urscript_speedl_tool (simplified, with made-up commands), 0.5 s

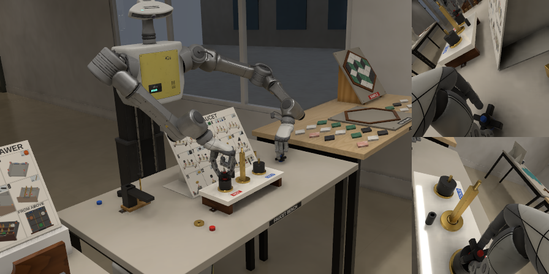R 35 591 1422, 0 100 0, 100 0 0, 11, tips 16 32 133, 16 70 135, 7 49 68, -11 46 60. L 312 685 1830, 0 100 0, 43 0 90, 22, tips 14 -24 134, 16 -78 136, 7 -47 80, -11 -44 71. Base. Camera 717, -2 30 95, 100 6 0

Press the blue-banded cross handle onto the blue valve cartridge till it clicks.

right: speedl(in_tool([-0.002, -0.001, -0.028, 0.00, 0.00, 0.00]), a=5)
right: rq_move(206)
right: set_thumb([0.000, -0.006, 0.001])
right: set_index([0.000, 0.010, 0.000])
right: set_middle([0.000, -0.003, 0.023])
right: set_ring([0.000, -0.005, 0.022])
left: speedl(in_tool([0.000, 0.000, 0.019, 0.00, 0.00, 0.00]), a=5)
left: rq_move(202)
left: set_thumb([0.000, 0.000, 0.000])
left: set_index([0.000, 0.000, 0.000])
left: set_middle([0.000, 0.000, 0.000])
left: set_ring([0.000, 0.000, 0.000])
set_base([0.000, 0.000, 0.000])
